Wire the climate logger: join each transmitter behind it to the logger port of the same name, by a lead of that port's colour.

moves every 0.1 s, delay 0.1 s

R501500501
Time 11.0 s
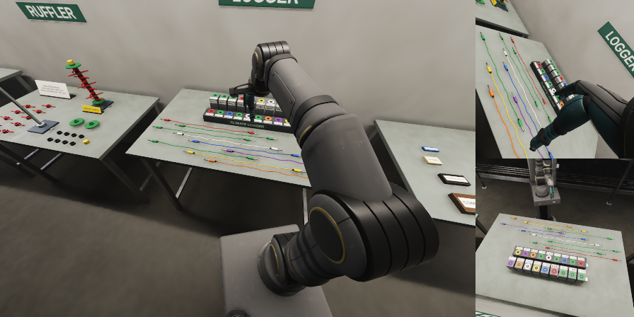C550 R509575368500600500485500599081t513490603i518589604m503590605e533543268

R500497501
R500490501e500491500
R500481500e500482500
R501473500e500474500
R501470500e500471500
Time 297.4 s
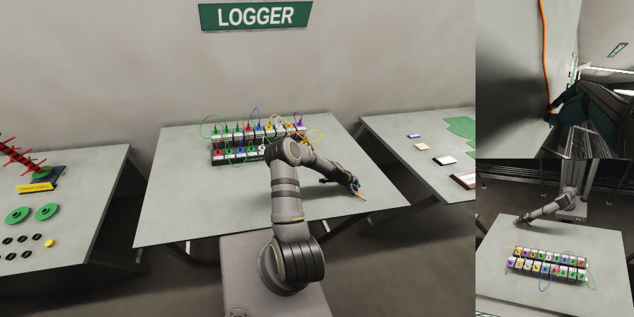C550 R636666343546571447575500566002t513529604i513549606m506537555e533588332

R481453529511501508500t500507498i501491497m500501498e510442470
R478452534515502512500m500501499
R475453538518502514500m500500501
R473455542520502515500
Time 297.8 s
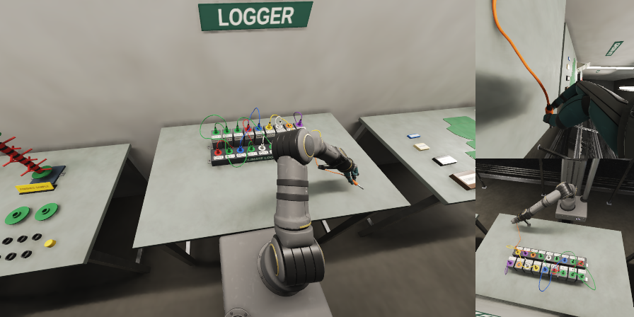C550 R629653352539580455576499565003t512528605i513549606m506538553e535572325

R472458544520501516500
R471461546521501516500
R471462546521502516500t501509497
R470464546521502516500t501509498i501491498
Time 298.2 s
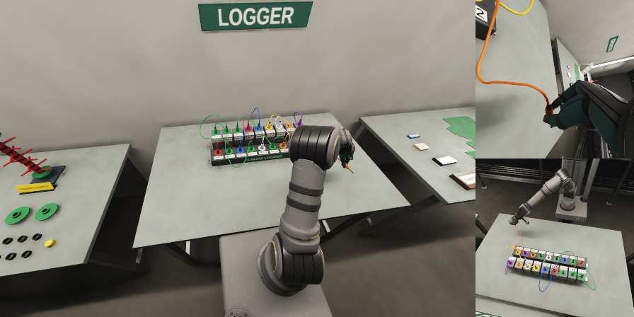C550 R620640366524593474578498563003t512528605i513549606m506537554e540560313

R470464546520502516500
R470465546520501516500
R470466546521502516500i502490497
R470466546521502516500t502510497i502489496
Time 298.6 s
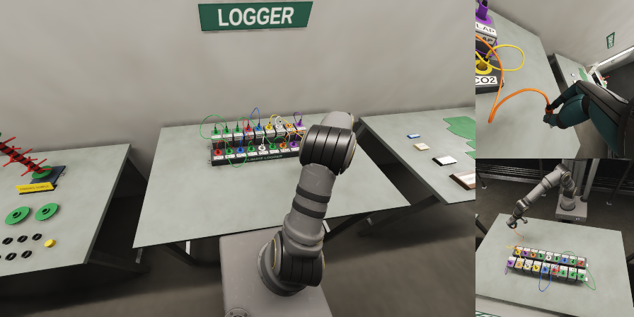C550 R610629382507600495579497561003t512528605i513550607m506537554e543556308

R470466546521502516500t502512496i502487495m500500499
R470467546521502516500t502514495i502487495
R469469547521501516500t502515495i502486495
R468473548521501515500t502516494i503484494m500500499
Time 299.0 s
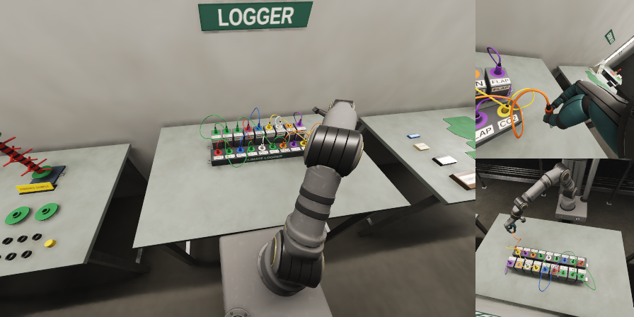C550 R600619397490598518581498558003t512528605i513549606m506537554e545555306

R467479550521502515500t502515495
R466486551521502516500
R466493553521502516500
R465500553520502516500
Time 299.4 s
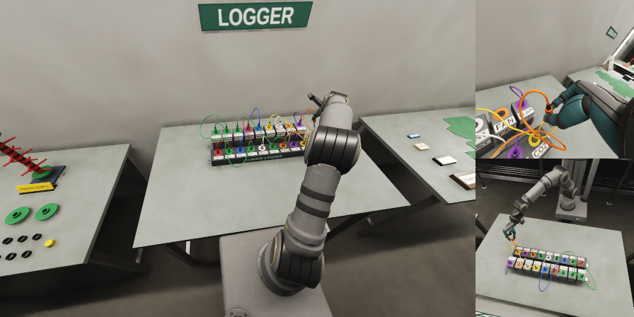C550 R589612413475589539583498556002t512528605i514549606m506537553e546557309

R465510553519502515500
R466519552517501513500
R472529543512501509500
R479535533
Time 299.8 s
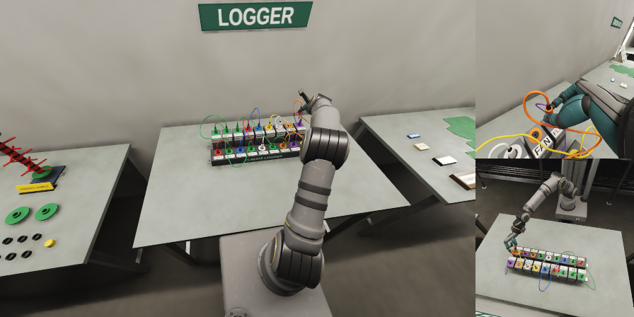C550 R578615430463574556584500555002t512528605i514549606m506537553e547564316

R487533519
R493527510502500501500t502511497i501488496
R497517504t502507498i500492497
R500509501501500500500t502508498m500500501
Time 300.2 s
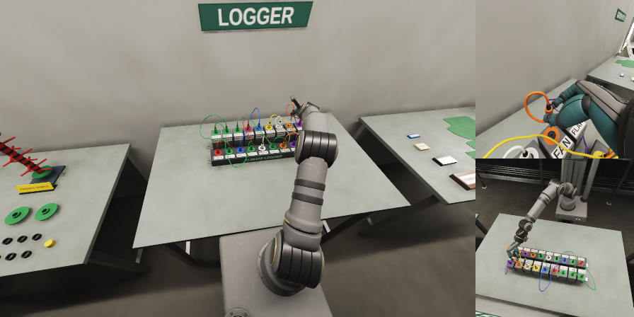C550 R574625437461571559584501554003t512528605i514549606m506537553e548571322

R500503500
hold
hold
hold
R501506500
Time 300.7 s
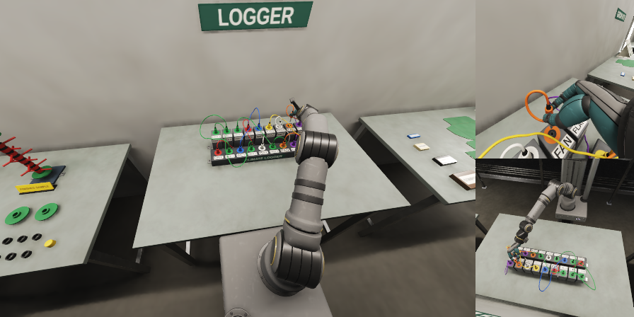C550 R574626437461571559584500554003t513528605i513549606m506537554e548572322

R501511499
R501516499
R501516499
R501514500
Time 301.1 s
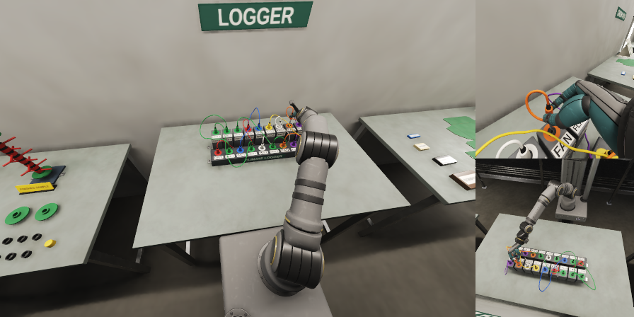C550 R574629437461571559584500554003t513528605i513549606m506537554e549573322

R500511500
R500509500
R500507500
R500505500
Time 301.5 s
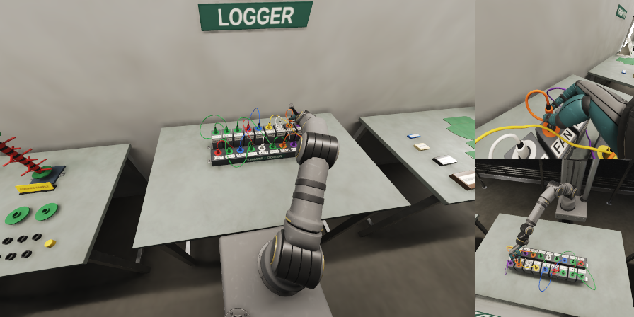C550 R574633437461571559584500555003t513528605i513549606m506537554e550574323

hold
hold
hold
hold
R501501499t501513496i503486495m500500501
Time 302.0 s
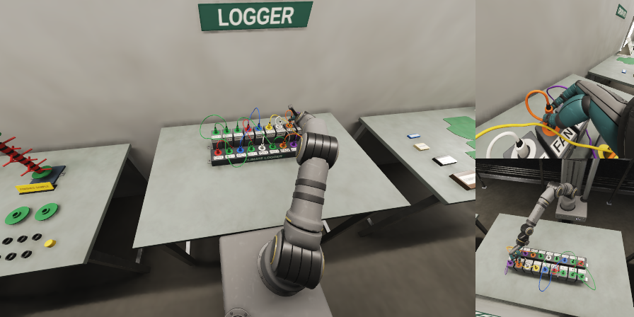C550 R574634437461571559584500554003t513528605i513549606m506537554e550575323

R501503498t502519493i504480492
R501505498t502521492i504478491m499500500
R500507499m500500499
R499510500
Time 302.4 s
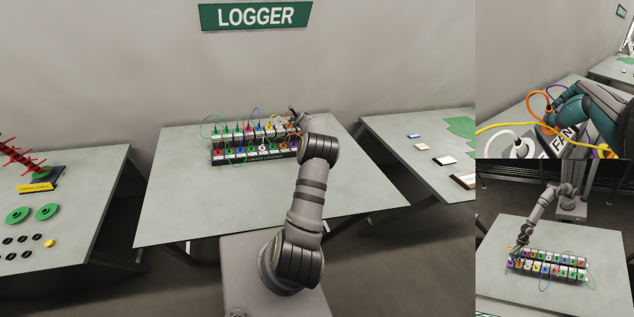C550 R574635437461571559584500554002t513528605i513548606m505537554e550575323

R499512500m500500499
R499514500t503525489i505475487
R498516500t503529486i506471484
R498516500t504532483i507468481
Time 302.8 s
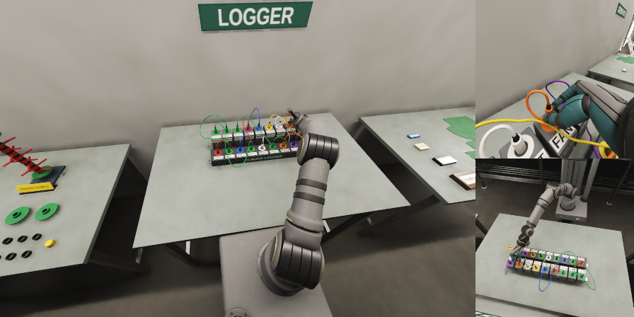C550 R574638437462570560584500554002t514528605i513548606m505537553e551576324

R498519500t504535481i508465478
R498520500t504538477i508462474
R498519500t505539476i509461472
R498513500
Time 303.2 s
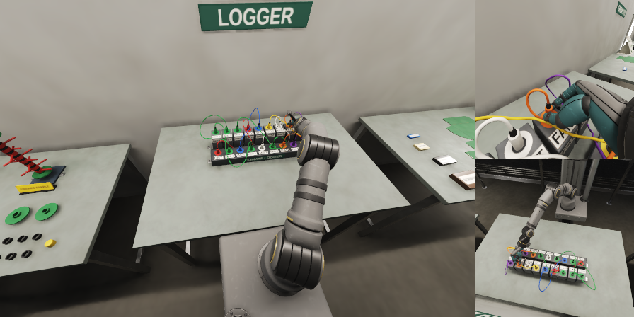C550 R574641437462570560584499554001t514529604i514548606m505537553e552577325

Rt504538477
R498507501t502529485i506470482m500500502
R499503501t499509496i502491495m500498504
R499502501t498494500i499507499m500499505
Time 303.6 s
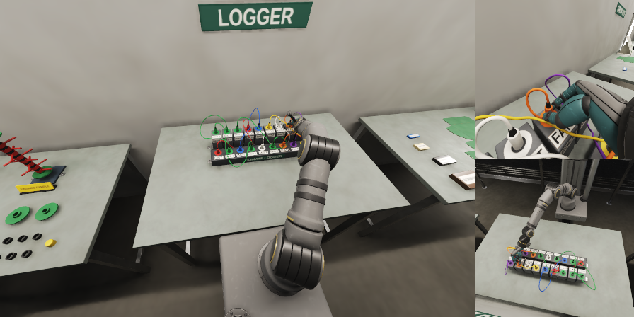C550 R575641437462570561584499554001t515529604i514549606m505537554e553578325

Rt497491500i498509499
R499501500t497491500i498509500m500500502
Rt498494500i499505500m500500502
Rt500498500i500501500m500500502
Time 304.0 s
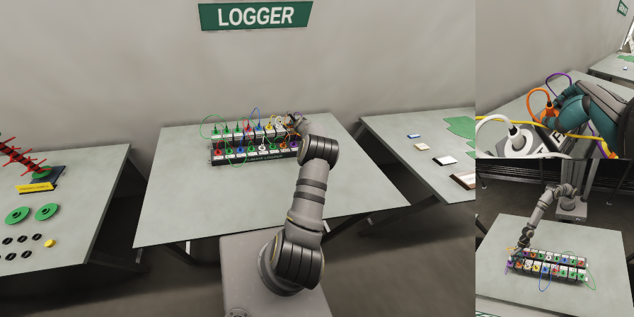C550 R574642437461571559584500555013t513521604i513558605m505536559e552578324

Rm500500502
R501498499t500501500m500500502
R506493493
R511485485
R517472476m500501501
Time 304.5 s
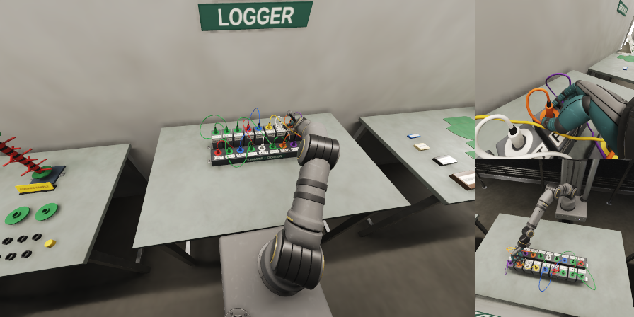C550 R575641436461571559584500554014t513521604i513558605m505536561e552577324

R520459470
R521448467
R522444465
R526451459
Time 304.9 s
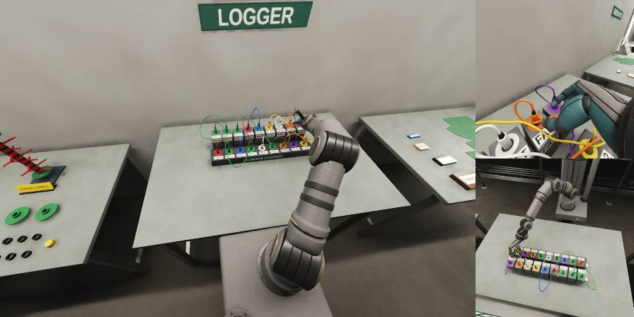C550 R580630428462570560584500554014t513521604i513558605m506537562e556568316

R531462451
R536473444
R538479442
R539480443
